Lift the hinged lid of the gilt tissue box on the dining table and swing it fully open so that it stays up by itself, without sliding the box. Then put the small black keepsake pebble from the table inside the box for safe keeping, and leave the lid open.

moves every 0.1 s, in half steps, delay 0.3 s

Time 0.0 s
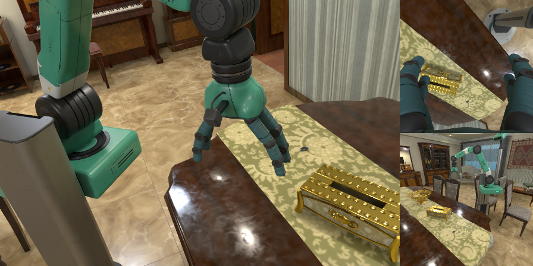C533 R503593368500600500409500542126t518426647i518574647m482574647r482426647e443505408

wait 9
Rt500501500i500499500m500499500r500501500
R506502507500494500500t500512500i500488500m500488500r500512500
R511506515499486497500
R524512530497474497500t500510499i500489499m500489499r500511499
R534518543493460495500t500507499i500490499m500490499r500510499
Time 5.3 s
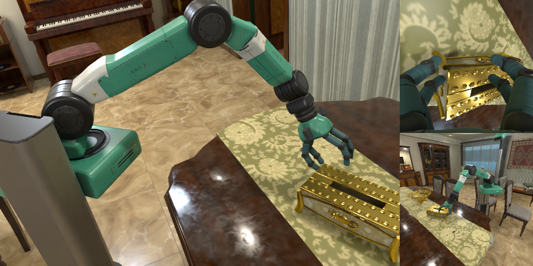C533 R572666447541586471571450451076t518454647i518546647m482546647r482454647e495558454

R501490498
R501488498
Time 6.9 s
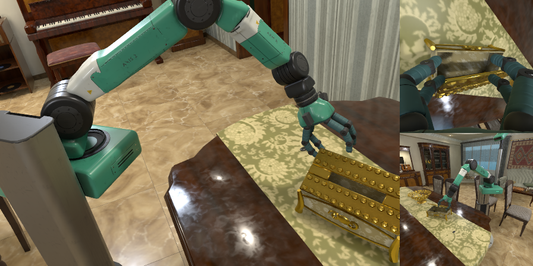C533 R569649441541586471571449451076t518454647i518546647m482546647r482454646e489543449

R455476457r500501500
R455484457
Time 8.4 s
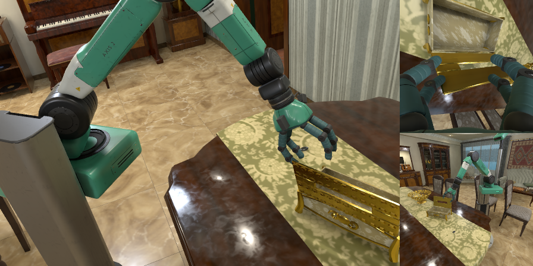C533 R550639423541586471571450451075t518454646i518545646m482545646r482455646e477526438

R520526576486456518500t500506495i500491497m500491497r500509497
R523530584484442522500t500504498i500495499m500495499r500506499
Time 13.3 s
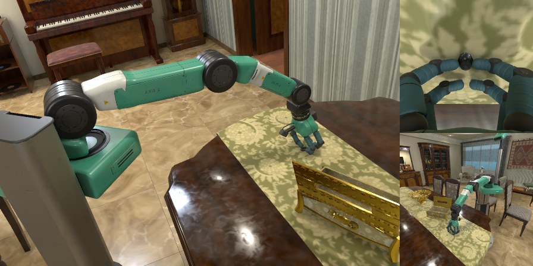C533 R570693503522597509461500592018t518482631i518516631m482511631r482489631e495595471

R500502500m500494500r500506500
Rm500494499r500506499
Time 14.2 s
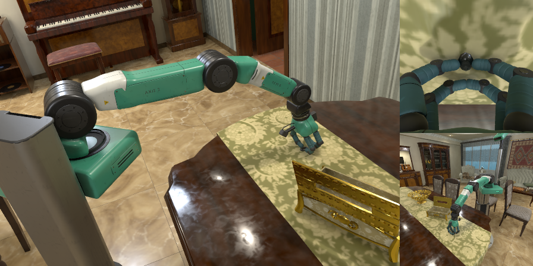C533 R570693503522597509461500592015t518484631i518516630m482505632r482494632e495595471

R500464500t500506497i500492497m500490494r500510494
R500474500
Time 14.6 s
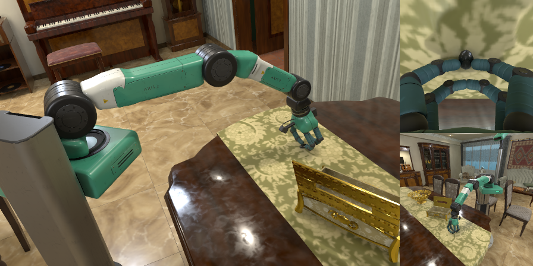C533 R570688503522597509461500592014t518485631i518515630m482505632r482494632e495590471

Rt500508496i500489494r500513492
hold
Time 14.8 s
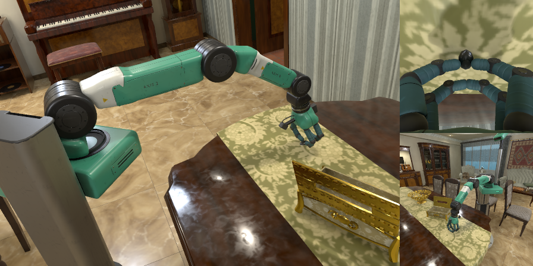C533 R570685503522597509461500592014t518485631i518515631m482505632r482494632e495587471

hold
R500494494502504501500
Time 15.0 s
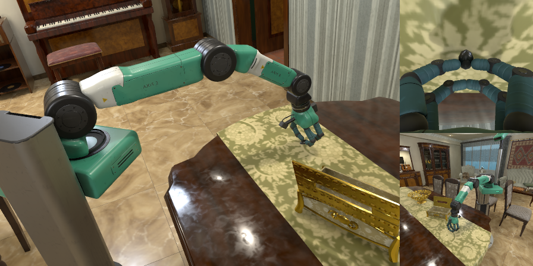C533 R570685503522597509461500592014t518485631i518515631m482505632r482494632e495587471

R501486487502510501500
R502474470505524504500
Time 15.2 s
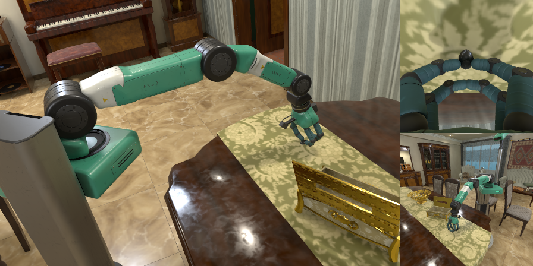C533 R570685503522597509461500592013t518485631i518515630m482505632r482494632e495587471

R502470453506536507500
R502468438510552508500
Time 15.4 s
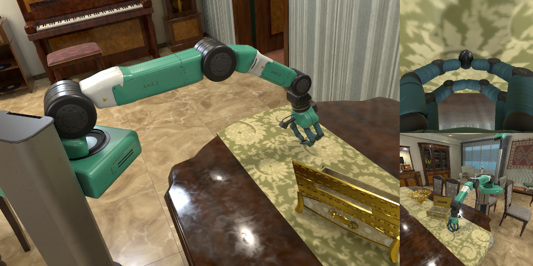C533 R570685502522597509462500592013t518485631i518514630m482505632r482494632e495587471

R503468432511562511500
R502468429511568511500
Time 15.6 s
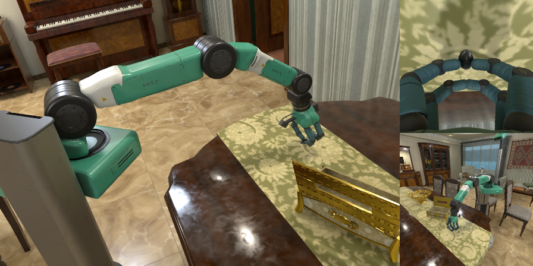C533 R570682499521597509471497596013t518485631i518514630m482505632r482494632e496582468

R503472432510572513500
R503476436510572513500
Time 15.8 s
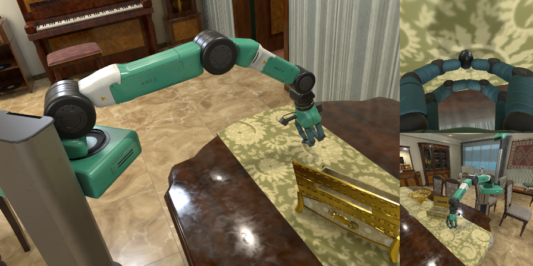C533 R570679494521597509484495599013t518485632i518514630m482505632r482494632e496579467

R503480436510574513500
R502480438509574510500
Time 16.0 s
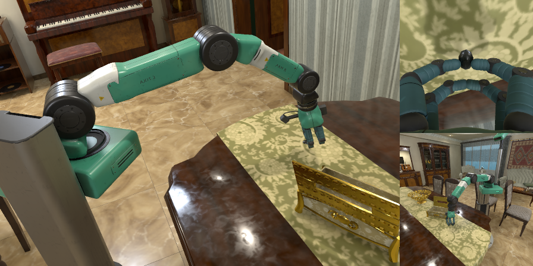C533 R570676487519598508507491599013t518485632i518514630m482505632r482494632e497575463

R502480442507572509500
R502480442506572511500
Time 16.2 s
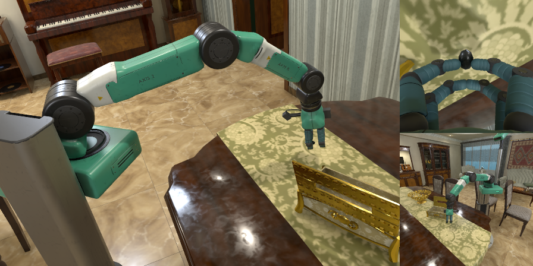C533 R570674481516598507532488594013t518485632i518514630m482505632r482494632e498573459

R502482442506574511500
R503484441505574509500
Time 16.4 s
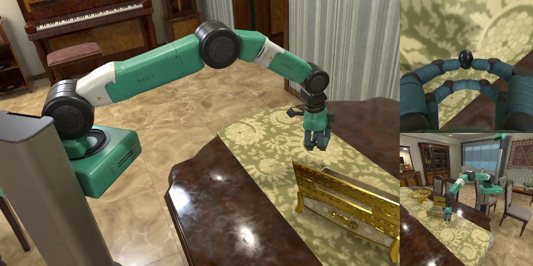C533 R571671473514599506560487579013t518485632i518514630m482505632r482494632e498570454

R502484442503572508500
R502484442503572508500
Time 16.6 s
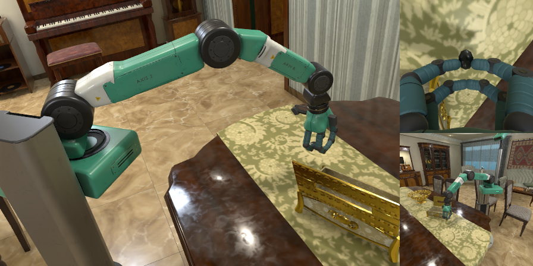C533 R571670469512599505574487566013t518485632i518514630m482505632r482494632e499570452

R503484441502574510500
R503486436502574510500
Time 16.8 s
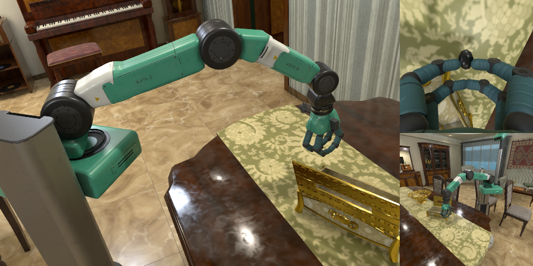C533 R571668461510599504591489539013t518485632i518514630m482505632r482494632e499569448

R504486434501574507500
R503488432501574507500
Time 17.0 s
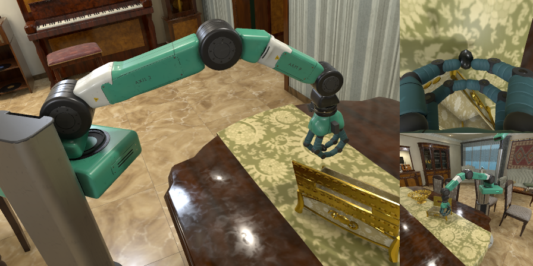C533 R571666457509600503597491521013t518485632i518514630m482505632r482494632e499569446

R503486425500574506500
R502490418500572506500
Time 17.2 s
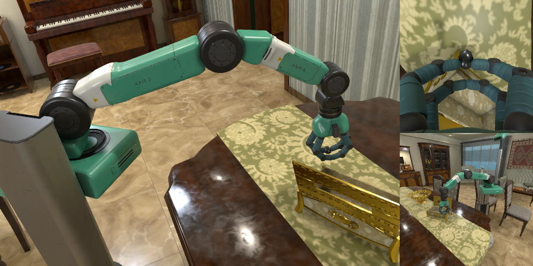C533 R571665451506600502600494496013t518485632i518514630m482505632r482494632e500569443

R502494412498566506500
R503504415498550504500
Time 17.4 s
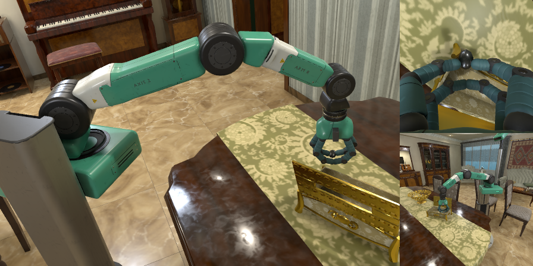C533 R572663444504600502596496471013t518485632i518514630m482505632r482494632e500569439

R502514427499530502500
R500522452499512502500
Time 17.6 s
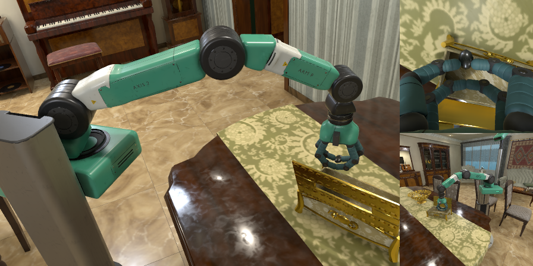C533 R572662436502600501585499448013t518485632i518514630m482505632r482494632e501570435

R501522477
R500516494
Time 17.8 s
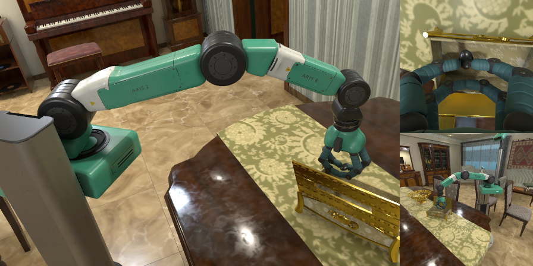C533 R572662427501600500574499433013t518485632i518514630m482505632r482494632e501572430

hold
hold
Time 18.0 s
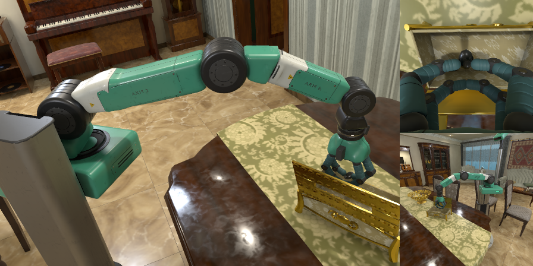C533 R572664422500600500570500428013t518485632i518514630m482505632r482494632e501575427

Rt500508495i500490496
hold
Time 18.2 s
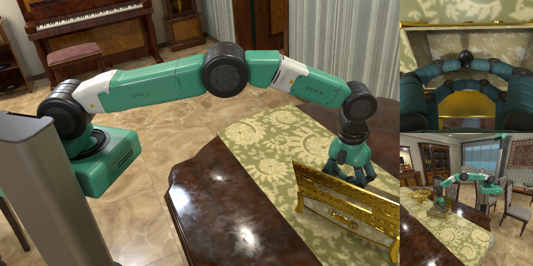C533 R572666421500600500570500429013t518485632i518514630m482505632r482494632e502576426

hold
R500514500
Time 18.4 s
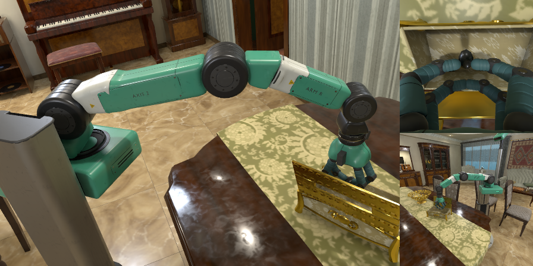C533 R572666421500600500570500429013t518485632i518514630m482505632r482494632e502576426

R500532500
R500556500
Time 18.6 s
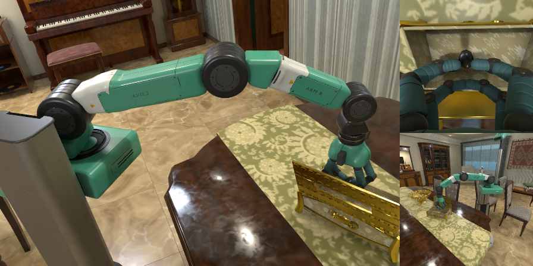C533 R572666421500600500570500429013t518485631i518515631m482505632r482494632e502576426

R500568500
R500572500
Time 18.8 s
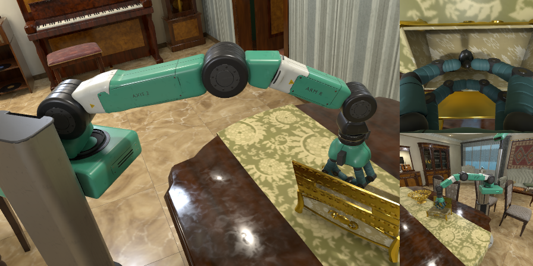C533 R572668421500600500570500429013t518485631i518515631m482505632r482494632e502578426

R502566501
R500554500
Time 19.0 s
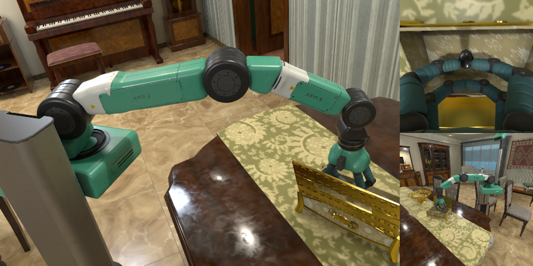C533 R572672421500600500570500429013t518485631i518515631m482505632r482494632e502581426

R500542500
R501526498501502498500
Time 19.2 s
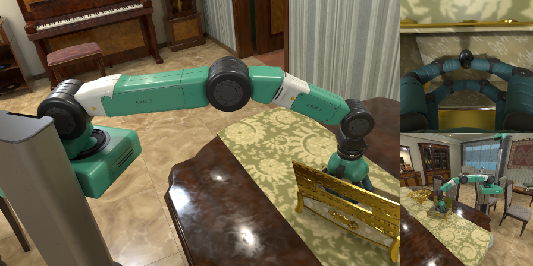C533 R572681421500600500570500429013t518485631i518515631m482505632r482494632e503590426

R500518500t500506496i500492496m500490494r500510494
Rt500502499i500497499m500496498r500504498
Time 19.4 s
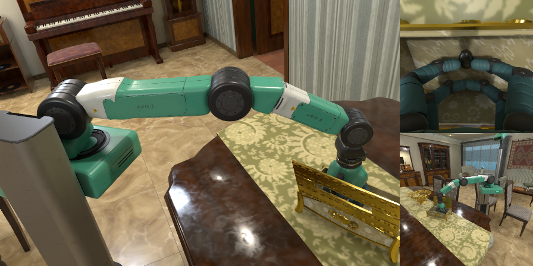C533 R572685421500600500570500429013t518485631i518515631m482505632r482494632e503592426

R500506500t500499500i500501500m500501500r500499500
Rt500496500i500503500m500503500r500497500
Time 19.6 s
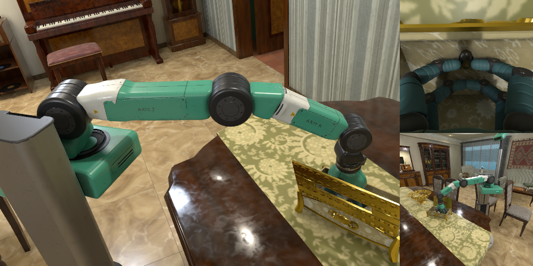C533 R572688421500600500570500429013t518485631i518515631m482505632r482494632e503595426

Rt500494500i500506500m500505499r500495499
Rt500488501i500513501m500516499r500485499
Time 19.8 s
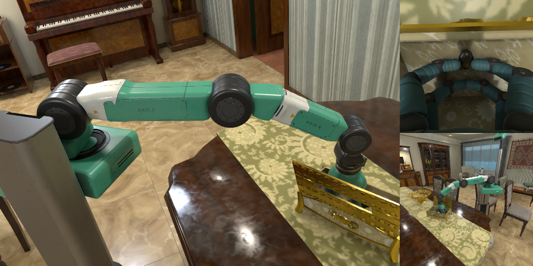C533 R572689421501600500570500428014t518485631i518515631m482505632r482494632e503595426

Rt500494500i500508500m500517499r500484499
Rt500497501i500502500m500512499r500489499
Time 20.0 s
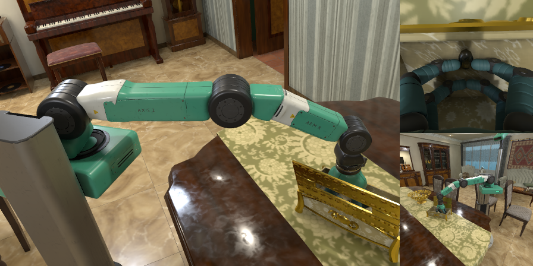C533 R572689421501600500570500428017t518483631i518516630m482507632r482492632e503596426

hold
Rt500501500m500501500
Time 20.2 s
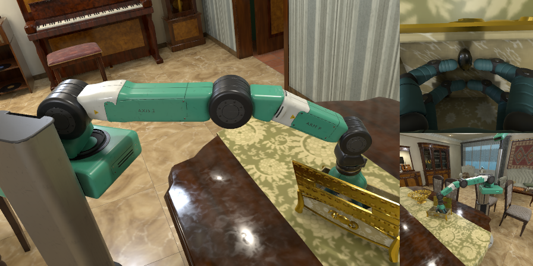C533 R572689421500600500570500428026t518479631i518520631m482511631r482488631e503596426

Rt500501499m500499500
Ri500499500
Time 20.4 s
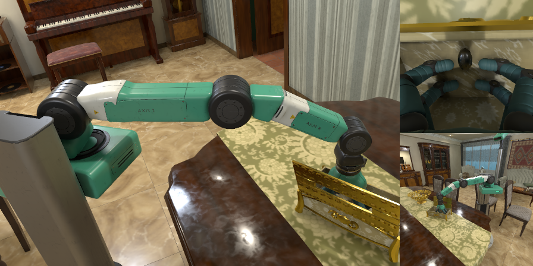C533 R572689421500600500570500428033t518476631i518525631m482522631r482478631e503596426

Rt500501499r500501500
Rt500501500
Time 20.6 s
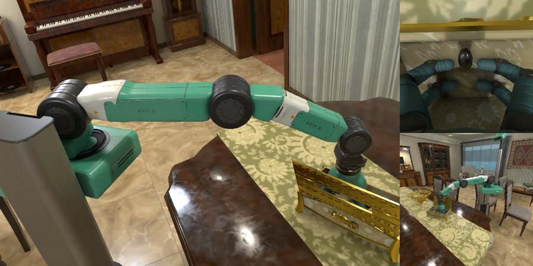C533 R572689421500600500570500428030t518476631i518523631m482523630r482477630e503596426

Rt500501500
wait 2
R500494500
R500486500
R500468500
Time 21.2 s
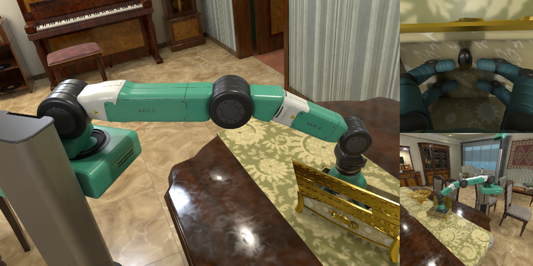C533 R572689421500600500570500428029t518478630i518522631m482522630r482478630e503596426

R500452500
R500432500
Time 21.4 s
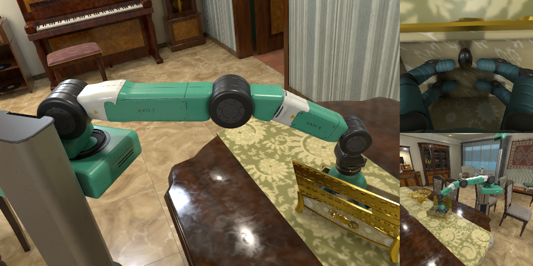C533 R572689421500600500570500428029t518478630i518522631m482522630r482478630e503596426

R499416502t500494500i500506500m500506500r500493500
R498400504t500488504i500514506m500514506r500486506
